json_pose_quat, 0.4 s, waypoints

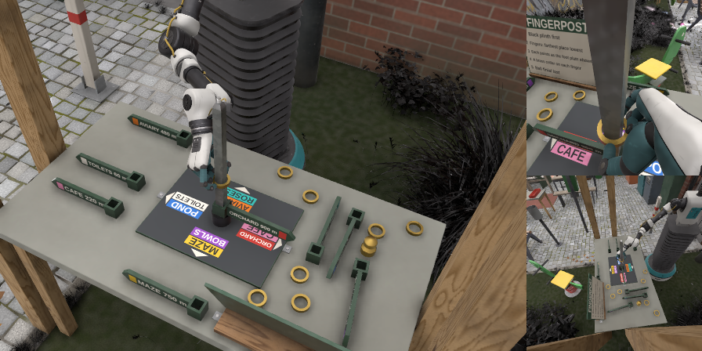R 550 -622 168, 55 21 -81, 34 -94 -1, 28, tips 16 18 107, 16 77 108, 7 46 62, -10 43 56, -22 42 51. Base. Camera 1257 -1210 1187, -47 49 -73, 69 72 4
{"arm": {"position": [0.550, -0.622, 0.168], "rotation": [0.057, -0.937, -0.164, -0.303], "gripper": 0.028, "thumb": [0.016, 0.018, 0.107], "index": [0.016, 0.077, 0.108], "middle": [0.007, 0.046, 0.062], "ring": [-0.010, 0.043, 0.056], "little": [-0.022, 0.042, 0.051]}, "base": [0.000, 0.000, 0.000]}

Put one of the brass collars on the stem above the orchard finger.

{"arm": {"position": [0.550, -0.622, 0.088], "rotation": [0.055, -0.937, -0.163, -0.303], "gripper": 0.013, "thumb": [0.017, 0.028, 0.104], "index": [0.018, 0.065, 0.104], "middle": [0.007, 0.045, 0.063], "little": [-0.021, 0.042, 0.051]}}
